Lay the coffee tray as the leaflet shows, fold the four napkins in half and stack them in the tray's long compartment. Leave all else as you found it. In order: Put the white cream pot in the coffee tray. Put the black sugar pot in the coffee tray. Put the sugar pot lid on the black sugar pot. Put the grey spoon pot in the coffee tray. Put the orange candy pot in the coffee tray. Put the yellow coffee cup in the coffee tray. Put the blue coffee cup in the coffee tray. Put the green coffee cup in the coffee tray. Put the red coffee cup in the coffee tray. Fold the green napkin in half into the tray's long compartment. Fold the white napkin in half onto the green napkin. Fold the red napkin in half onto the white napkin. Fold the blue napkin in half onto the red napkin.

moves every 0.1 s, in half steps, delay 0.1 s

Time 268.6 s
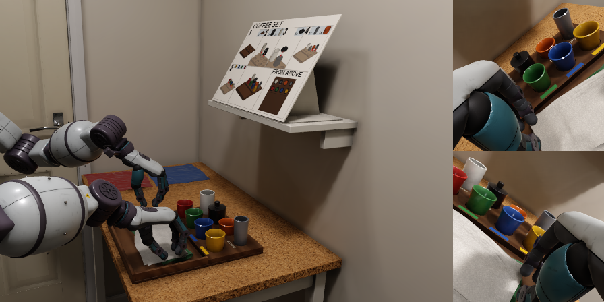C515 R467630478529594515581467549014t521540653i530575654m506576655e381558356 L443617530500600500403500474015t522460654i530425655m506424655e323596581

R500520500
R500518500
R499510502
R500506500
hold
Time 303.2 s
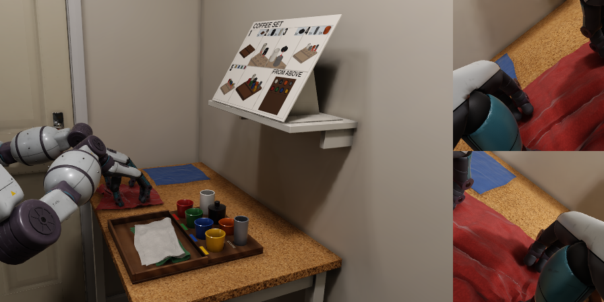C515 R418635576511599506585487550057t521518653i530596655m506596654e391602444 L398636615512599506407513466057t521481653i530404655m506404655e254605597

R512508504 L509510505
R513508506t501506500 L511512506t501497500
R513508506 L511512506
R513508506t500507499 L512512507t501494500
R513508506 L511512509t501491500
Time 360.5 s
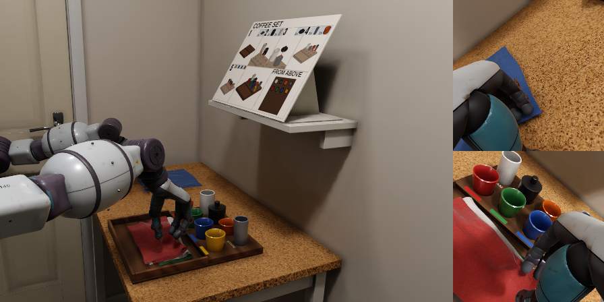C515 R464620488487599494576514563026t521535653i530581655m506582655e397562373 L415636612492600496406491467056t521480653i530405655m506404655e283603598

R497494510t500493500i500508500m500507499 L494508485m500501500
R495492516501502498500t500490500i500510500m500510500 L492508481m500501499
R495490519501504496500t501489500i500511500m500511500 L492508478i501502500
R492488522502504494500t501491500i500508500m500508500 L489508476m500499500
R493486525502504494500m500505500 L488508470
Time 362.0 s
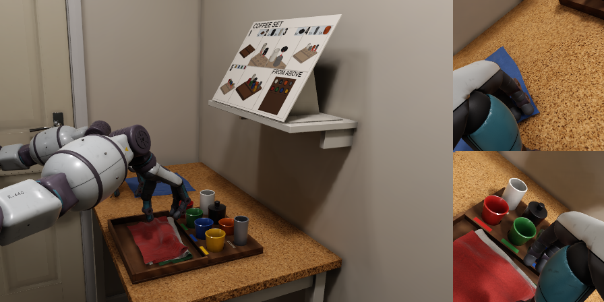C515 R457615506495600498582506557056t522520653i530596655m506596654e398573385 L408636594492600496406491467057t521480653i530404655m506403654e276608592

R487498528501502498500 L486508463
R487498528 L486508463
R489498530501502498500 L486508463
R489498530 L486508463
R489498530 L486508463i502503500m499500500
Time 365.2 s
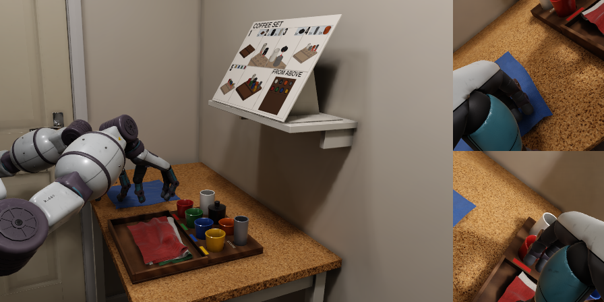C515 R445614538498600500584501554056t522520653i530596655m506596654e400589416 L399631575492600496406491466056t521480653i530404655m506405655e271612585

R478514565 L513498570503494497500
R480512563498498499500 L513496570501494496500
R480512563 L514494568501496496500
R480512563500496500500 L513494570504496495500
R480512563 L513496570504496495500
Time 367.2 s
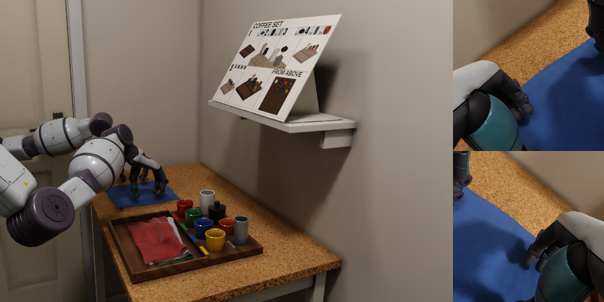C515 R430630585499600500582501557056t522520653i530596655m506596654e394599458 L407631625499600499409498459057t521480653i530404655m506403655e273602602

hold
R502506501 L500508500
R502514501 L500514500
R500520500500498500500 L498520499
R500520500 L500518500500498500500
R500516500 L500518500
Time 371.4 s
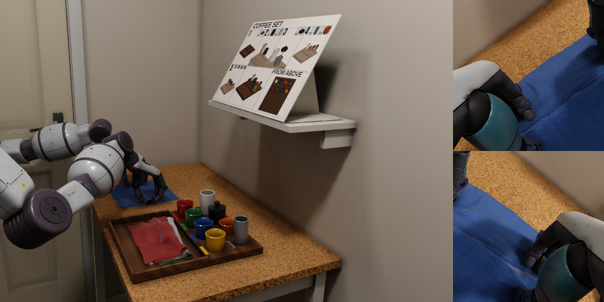C515 R430636585500600500582500557033t522536653i530591654m506589654e393599457 L407637624500600500409500458032t522464654i530417656m505406655e272604600

Lt500495500
Rt500504500i500501500m499500500 Lt500496499i500506499m500503500
Lt501486495i500513497m501507498
Lt502475491i500519495m501511497
Rt500505499 Lt503476490i500516494m501512497
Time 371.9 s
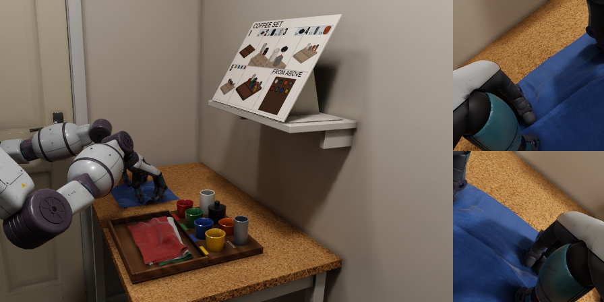C515 R430636585499600500582501557033t521538654i530592654m505590654e393599457 L407637624500600500409500458010t523449650i530430652m506409653e272604600

Lt502485494
Lt502486494i499511496m500506499
Ri500501500 Lt502486494
Lt502485494i499513496m500502500
Lm500502500
Lt502484494i500514495m500502500
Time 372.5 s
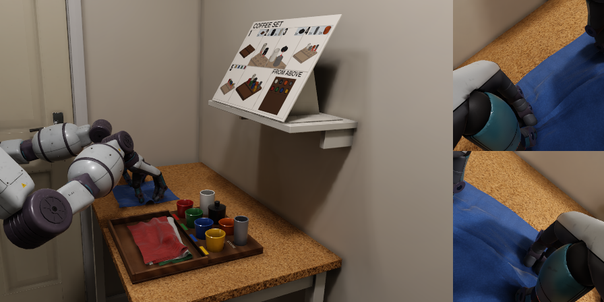C515 R430636585499600500582501557033t521538654i530593654m505590654e393599457 L407638624499600499409499458002t522447649i529429653m506420652e272604599

Rt501510497i500495500m500497500 Lt502483493i500515495m500502500
Rt502521493i500488498m501494498 Lm500502500
Rt503527490i499482497m501491498 Lt502483493m500502500
Rm500492498 Lt503483493i499515494
Ri500488497m500494499 Lt503482493i499515494
Rt500506498i500490498m500495499 Li499516494m500501500
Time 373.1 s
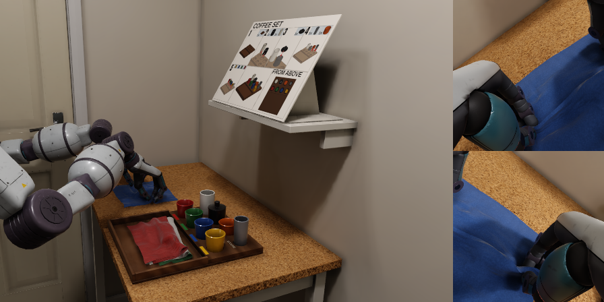C515 R431636585500600500582500557000t524562646i529581653m506581652e392600457 L407637624499600499409499458000t521446649i530430653m506423652e272604600

Rt501507497 Lm500502500
Rt500508497i500489497m500495499 Lt504482493
Ri500488497 Li499517494
Rt500509497m500495499 Lm500501500
Lt504481492i499518493m500502500
Rt501510496i500487496m500494498
Ri500486496 Li498518493
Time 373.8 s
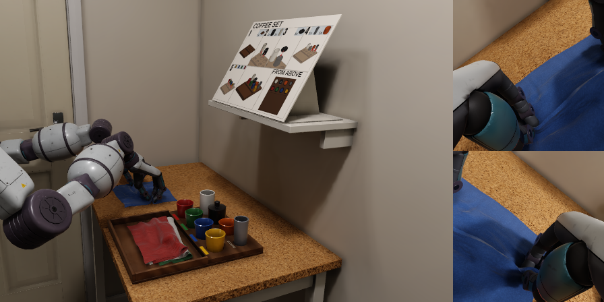C515 R430636585500600500582500557000t524563647i530582654m506579653e392600456 L407637625500600500409499458000t519442649i532431654m506425652e272604600

hold
Lt505483493m500502499
Rt500510496 Li499518492
Lt506482492m500502499
hold
Rm501494498
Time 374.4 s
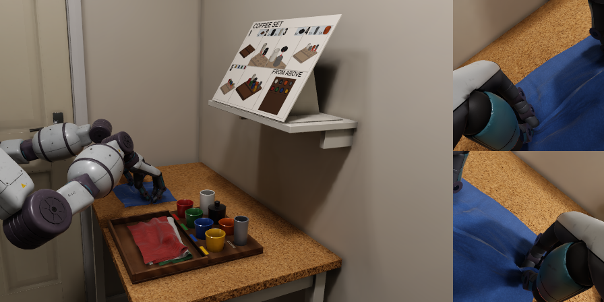C515 R430636585500600500582500557000t524563647i530582654m506579653e392600456 L407637625500600499409499458000t518439648i532433654m506426651e272604600

Lt506486494i497517493
Rt500511496m500493498
R500510500t500511495
Ri500485495 Li499518493m500502500
Ri500484495
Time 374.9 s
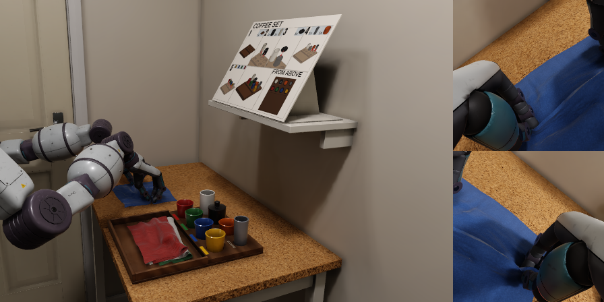C515 R430636585500600501582500557000t524563647i530582654m506579654e392600456 L407637624500600499409499458000t517439648i530433654m506426651e272604599

Lt507485493
Lt507485494m500504499
Li498516493
hold
Lt507485493i498517492
Lm500505498
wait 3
R500508500 L497506500
R500506500
R500504500m501493497 L499504502
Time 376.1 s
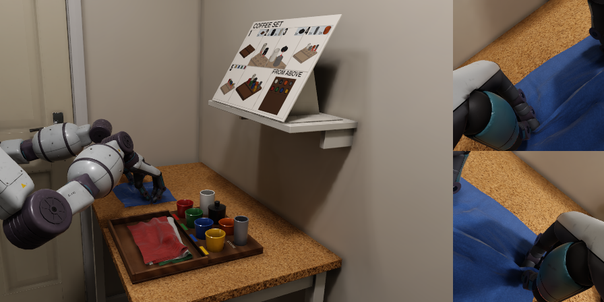C515 R430636585500600500582500557000t524563647i530582654m506579654e392600456 L407637624500600499409499458000t517437648i531436654m506426652e272604599

L499502502
R500502500
R500500500 L499500502
L500498500
R500498500 L500496500
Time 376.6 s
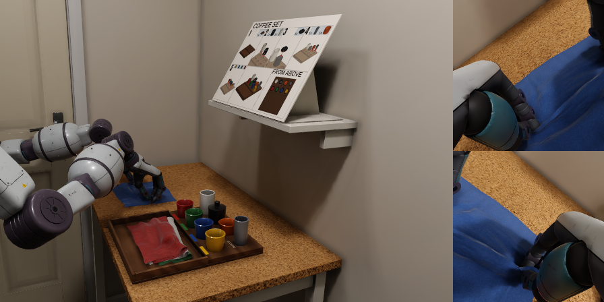C515 R430636585499600500582501557000t524563647i530582654m506579654e393600457 L407637624499600499409499458000t517437648i531436653m506426652e272604600

R498496499 L500498500
R498494499 L499496502i498516493
R501496498 L498496499
R501494498 L498494499
R500494500 L498494499
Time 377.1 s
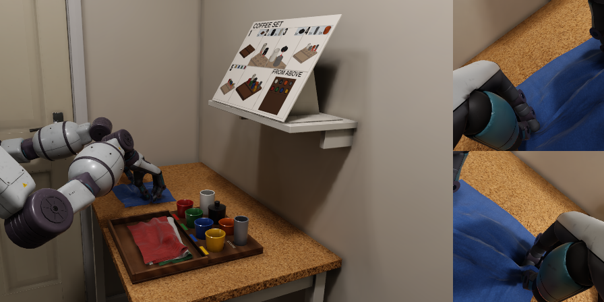C515 R430634585499600500582501557000t524563647i530582654m506579654e393599457 L407635624499600499409499458000t517437648i531437653m505426652e272603600

R500490500 L500490500
R500490500 L500490500
R500488500 L500488500
R498488499 L500488500
R498486499 L500486500
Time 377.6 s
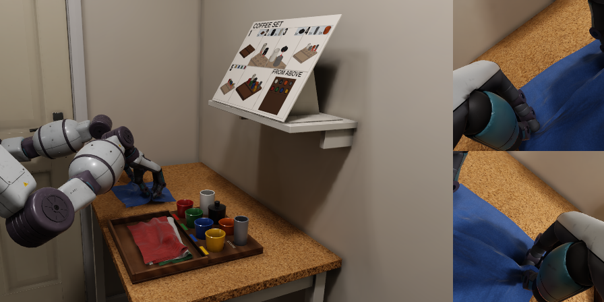C515 R430632585499600500582501557000t524563647i530582654m506579654e394599457 L407633625499600499409499458000t517437648i531437653m505426652e272603601

R500486500 L498488499
R500488500 L498488499t508484493
R500490500 L500490500
R500492500 L502490501
R500494500 L500492500i498516493
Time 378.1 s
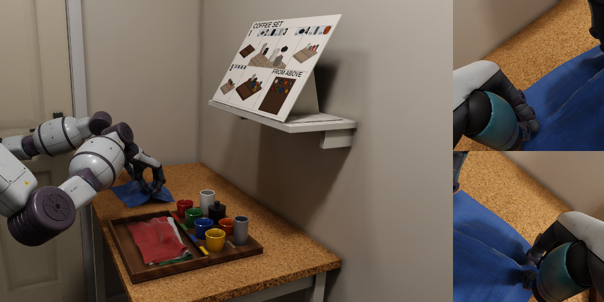C515 R430628585499600500582501557000t524563647i530582654m506579654e394598457 L407629625499600499409499458000t517437649i531437653m505426652e273602602

R500496500
hold
Lt507490495i500512495m500502499
Lt506497498i501507497m500500501
Lt504504501i501502500m500498502
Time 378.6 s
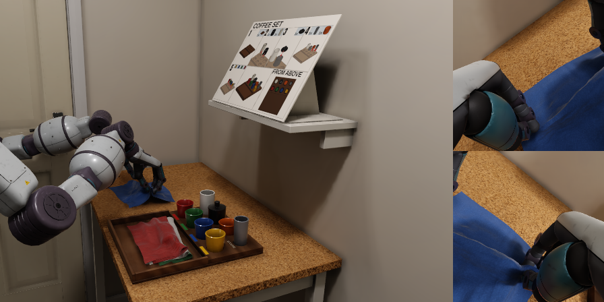C515 R431627585499600500582501557000t524563647i530582654m506579654e395598458 L407628625499600499409499458000t517438648i531437654m505426653e273602602

L501500498t503507502i501498501m500496502
L503500500t503520503i502487502m500490501
L503498500t502532504i501472503m500484501
L504498501t502535502i502466503m500484500
L506498499i499480500
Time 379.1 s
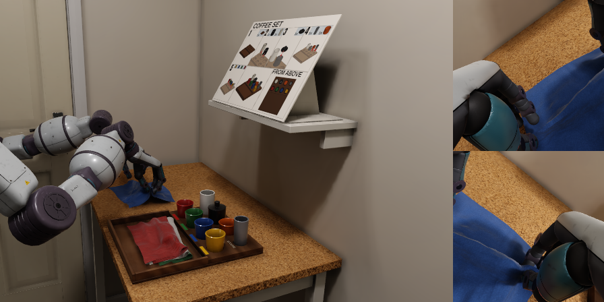C515 R430627585499600500582501557000t524563647i530582654m506579654e395598458 L407628624499600499409499458038t519469653i533412657m505410655e274602602

Lt501511500i498493498
L503500500t501503500
L503500500
L503500500t501499500i499500499
L502504501
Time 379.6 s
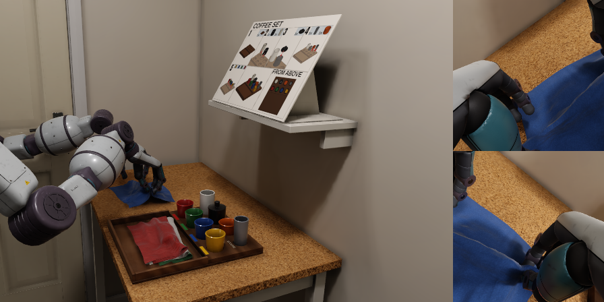C515 R430627585499600500582501557000t524563647i530582654m506579654e395598458 L408628624499600499409499458054t520480652i531405655m505405655e275602602

L500506500t501499501i499501499
L500508500
L500508500
L500508500
L500510500
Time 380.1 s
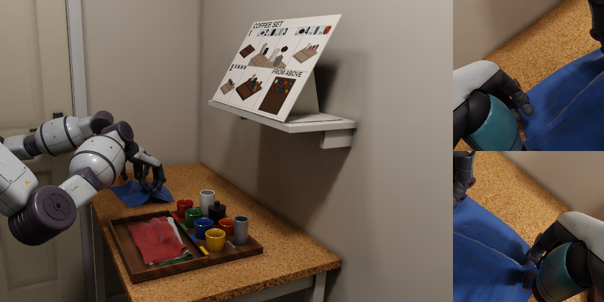C515 R430627585499600500582501557000t524563647i530582654m506579654e395598458 L409629624499600499409499458053t521479653i530406654m505405655e275602602

L500514500
L500516500
L500516500
L500518500
L500520500
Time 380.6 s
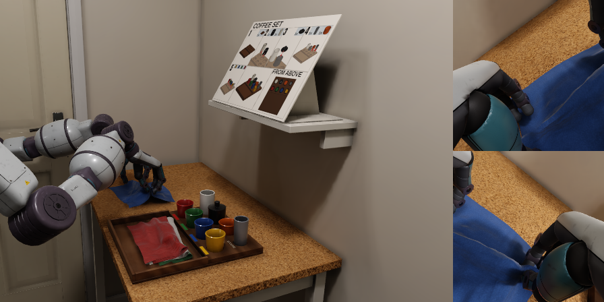C515 R430627585499600500582501557000t524563647i530582654m506579654e395598458 L409633625499600499409499458053t521479653i530406654m505405655e274603601

L500520500
L500518500
L500516500
L498512499
L500508500
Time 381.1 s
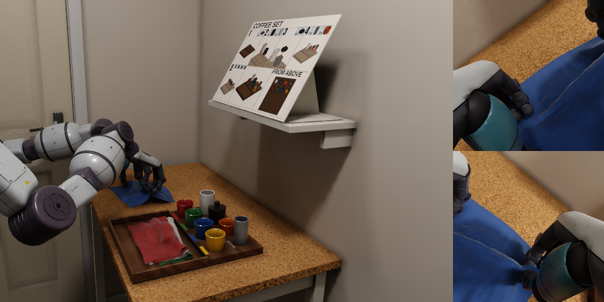C515 R430627585499600500582501557000t524563647i530582654m506579654e395598458 L409637625499600499409499458052t521479653i530406654m505405654e274603599

L498506499499500502500m501500500
hold
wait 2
Lm500501501
L501506498t500496500i500502501m500503501
Lt500495500i500504501m500504501
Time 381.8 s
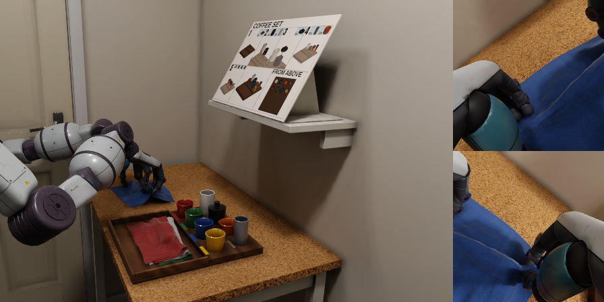C515 R430628585499600500582501557000t524563647i530582654m506579654e394598458 L409637625499600499409499458052t521478653i530406654m506406654e274603599

Lt500495500i500504500m500505500
L500508500t500496500i500506500m500505500
L500508500t500496500i500507500m500501500
L501508498t500496500
L501508498t500496500i500507500
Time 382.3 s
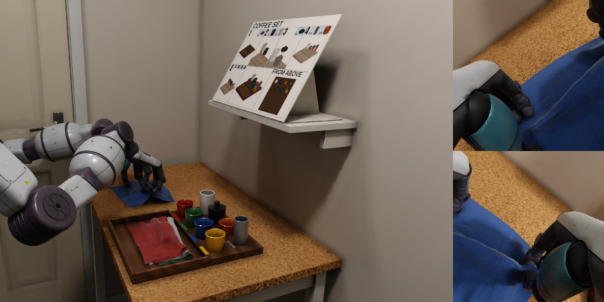C515 R430628585499600500582501557000t524563647i530582654m506579654e394598458 L409637625500600499409499458041t521471653i530411655m505408655e274603599

Lt500496500i500509499
L500510500t500496500i500509499
L500510500t500495500i500510499
Lt500496500
L498510499t500496500i500510499
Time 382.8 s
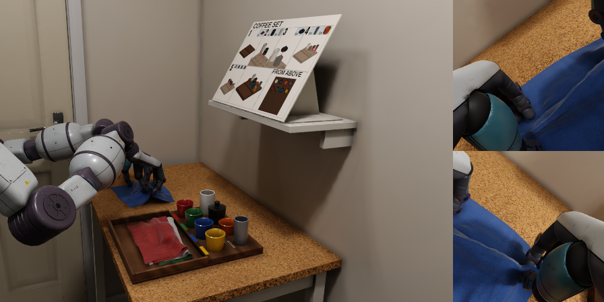C515 R430628585499600500582501557000t524563647i530582654m506579654e394598458 L410637625500600499409500458034t522465653i530415656m505408655e275603599

L498510499t500496500i500511499
L500512500t500496500
Lt500496500i500512498
L498512499t500496500i500513498
Lt500496500
